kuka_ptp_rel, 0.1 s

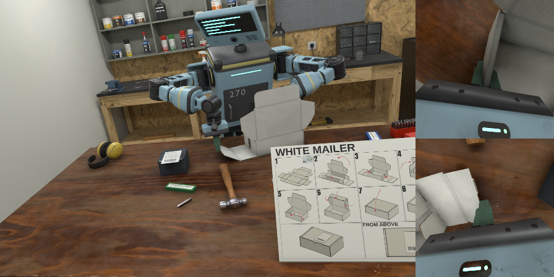R joints 121 47 -109 98 -85 78 -133, 509 -271 51, -1 -1 -100, 5 -100 1, 0. L joints 109 32 -104 120 -131 81 -81, 487 113 26, 52 3 -85, 8 -100 1, 9. Torso joints 452. Base. Camera 1824 -467 633, -92 11 -37, 18 97 -15

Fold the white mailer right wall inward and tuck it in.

R: PTP_REL {A1 0.28, A2 -0.84, A3 0.43, A4 0.06, A5 0.37, A6 0.48, A7 0.87}
R: GRIP(0.5)
L: GRIP(7.0)
